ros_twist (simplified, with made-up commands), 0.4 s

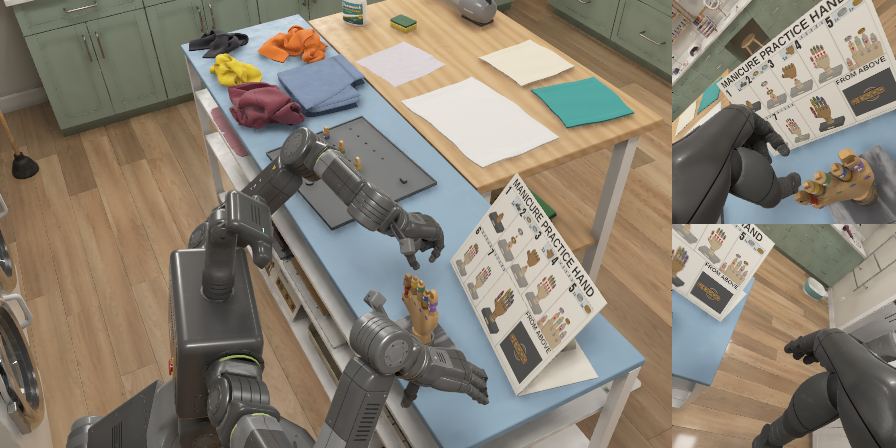R 411 -400 322, 0 0 -100, 100 0 0, 96, tips 15 -12 123, 21 106 124, 4 106 125, -13 107 122, -28 104 102. L 504 -56 266, 5 2 -100, -98 -20 -5, 11, tips 15 -28 124, 15 -65 125, 6 -43 70, -10 -41 64, -22 -39 58. Base. Camera 145 -985 1296, 14 72 -68, 97 -24 -5

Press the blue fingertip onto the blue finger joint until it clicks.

right_twist: {linear: {x: 0.001, y: 0.000, z: 0.000}, angular: {x: 0.00, y: 0.00, z: 0.00}}
right_gripper: {position: 0.096}
right_thumb: {thumb_x: 0.000, thumb_y: 0.000, thumb_z: 0.000}
right_index: {index_x: 0.000, index_y: 0.000, index_z: 0.000}
right_middle: {middle_x: 0.000, middle_y: 0.000, middle_z: 0.000}
right_ring: {ring_x: 0.000, ring_y: 0.000, ring_z: 0.000}
right_little: {little_x: 0.000, little_y: 0.000, little_z: 0.000}
left_twist: {linear: {x: -0.009, y: 0.237, z: -0.041}, angular: {x: -0.01, y: -0.01, z: 0.03}}
left_gripper: {position: 0.012}
left_thumb: {thumb_x: 0.000, thumb_y: 0.000, thumb_z: 0.000}
left_index: {index_x: 0.000, index_y: 0.000, index_z: 0.000}
left_middle: {middle_x: 0.000, middle_y: -0.001, middle_z: 0.006}
left_ring: {ring_x: 0.000, ring_y: 0.000, ring_z: 0.000}
left_little: {little_x: 0.001, little_y: 0.001, little_z: 0.003}
cmd_vel: {linear: {x: 0.000, y: 0.000}, angular: {z: 0.000}}
